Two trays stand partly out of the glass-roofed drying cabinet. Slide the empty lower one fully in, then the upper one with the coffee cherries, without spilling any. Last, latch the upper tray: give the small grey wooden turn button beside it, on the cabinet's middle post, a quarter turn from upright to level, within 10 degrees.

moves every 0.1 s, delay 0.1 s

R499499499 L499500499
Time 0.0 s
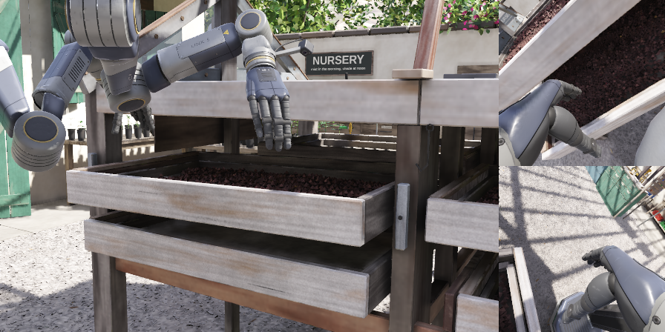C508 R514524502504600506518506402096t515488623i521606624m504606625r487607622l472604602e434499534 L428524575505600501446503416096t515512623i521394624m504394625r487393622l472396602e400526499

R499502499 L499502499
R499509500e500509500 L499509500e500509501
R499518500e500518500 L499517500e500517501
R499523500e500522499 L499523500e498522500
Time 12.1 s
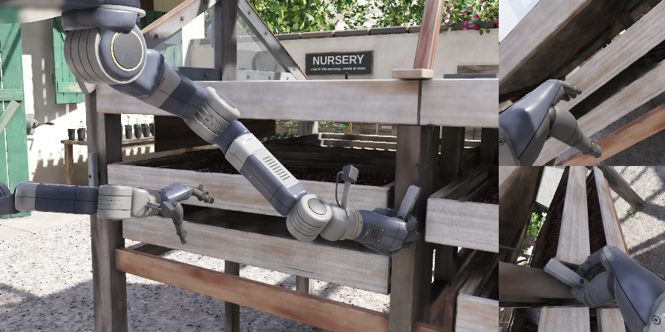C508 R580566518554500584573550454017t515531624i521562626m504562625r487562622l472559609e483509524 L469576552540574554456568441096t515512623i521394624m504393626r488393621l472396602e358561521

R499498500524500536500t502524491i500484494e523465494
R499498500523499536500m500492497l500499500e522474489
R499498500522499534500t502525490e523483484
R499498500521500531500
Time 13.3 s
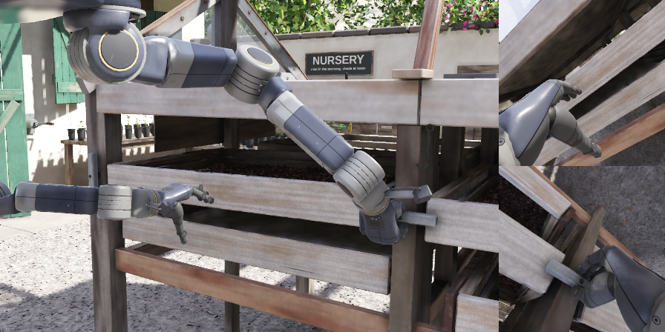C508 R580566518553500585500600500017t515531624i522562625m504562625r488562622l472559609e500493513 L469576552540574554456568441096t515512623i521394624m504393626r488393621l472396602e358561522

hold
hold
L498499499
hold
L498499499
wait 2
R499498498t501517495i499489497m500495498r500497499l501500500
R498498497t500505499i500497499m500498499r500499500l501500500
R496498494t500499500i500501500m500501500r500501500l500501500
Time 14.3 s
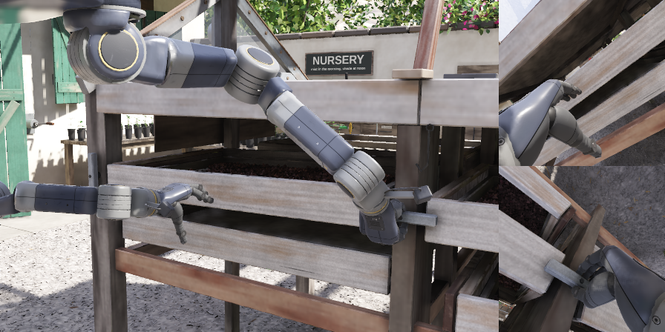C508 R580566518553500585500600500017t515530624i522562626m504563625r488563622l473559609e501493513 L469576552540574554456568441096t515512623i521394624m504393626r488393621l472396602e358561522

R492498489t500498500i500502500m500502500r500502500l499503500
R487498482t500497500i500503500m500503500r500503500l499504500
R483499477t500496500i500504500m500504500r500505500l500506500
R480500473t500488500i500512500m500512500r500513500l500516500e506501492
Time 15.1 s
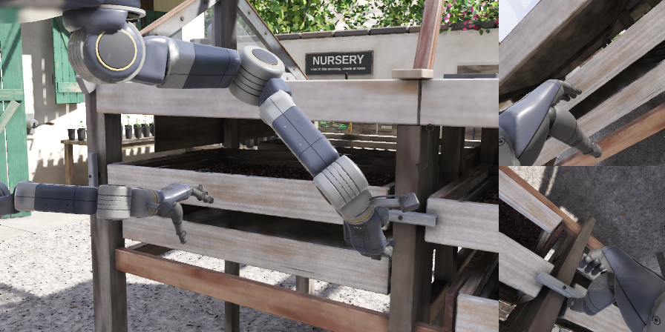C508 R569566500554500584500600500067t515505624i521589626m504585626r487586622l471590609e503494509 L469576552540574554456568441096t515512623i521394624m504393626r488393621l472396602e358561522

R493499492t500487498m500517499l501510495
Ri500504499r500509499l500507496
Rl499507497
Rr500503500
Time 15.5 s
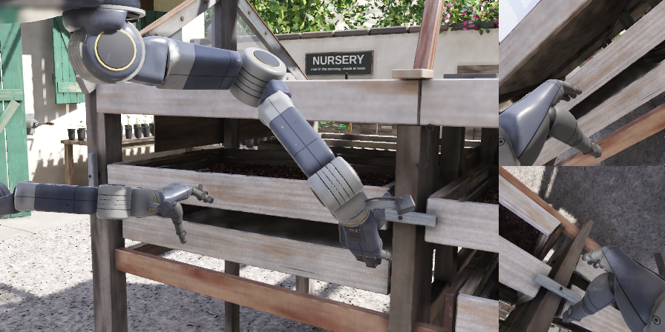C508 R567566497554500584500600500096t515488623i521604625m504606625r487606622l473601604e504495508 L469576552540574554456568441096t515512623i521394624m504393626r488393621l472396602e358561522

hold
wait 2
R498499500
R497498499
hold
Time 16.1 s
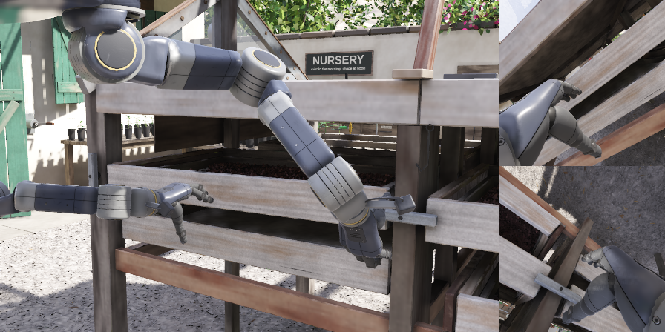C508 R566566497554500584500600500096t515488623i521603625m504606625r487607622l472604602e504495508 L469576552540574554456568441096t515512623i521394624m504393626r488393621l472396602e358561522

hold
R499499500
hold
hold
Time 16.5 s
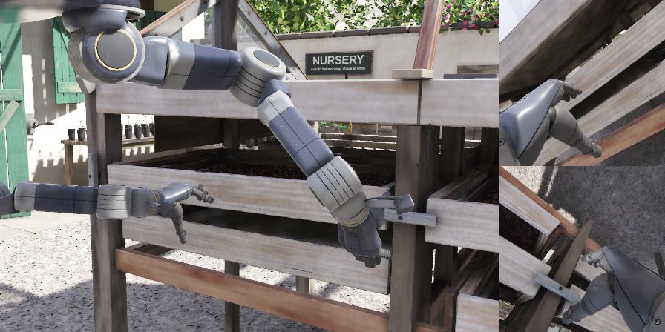C508 R566566496554500584500600500096t515488623i521603625m504606625r487607622l472604602e504495508 L469576552540574554456568441096t515512623i521394624m504393626r488393621l472396602e358561522

hold
hold
hold
hold
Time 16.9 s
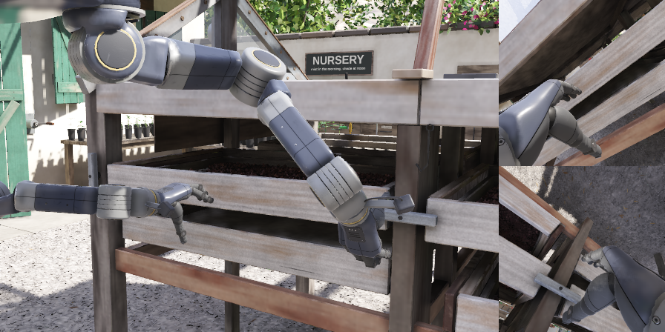C508 R566566496554500584500600500096t515488623i521603625m504606625r487607622l472604602e504495508 L469576552540574554456568441096t515512623i521394624m504393626r488393621l472396602e358561522

hold
hold
hold
hold
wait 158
done
